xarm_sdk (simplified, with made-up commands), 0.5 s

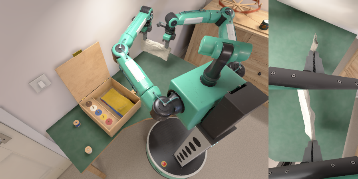R 511 -110 259, -1 0 -100, 51 -86 0, 2. L 673 -17 260, 0 0 -100, 51 -86 0, 2. Base. Camera -190 538 1019, 51 -26 -82, -48 -88 -2
right.set_servo_cartesian([510.6, -110.1, 258.8, -180.0, 0.5, 30.9])
right.set_gripper_position(17)
left.set_servo_cartesian([673.1, -16.7, 260.1, -179.9, 0.0, 30.9])
left.set_gripper_position(17)
base.move(0.0, 0.0, 0.0)

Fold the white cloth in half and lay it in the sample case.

right.set_servo_cartesian([501.8, -60.7, 260.9, -180.0, 0.4, 18.2])
right.set_gripper_position(0)
left.set_servo_cartesian([681.9, -5.6, 261.5, -179.8, 0.1, 18.1])
left.set_gripper_position(0)
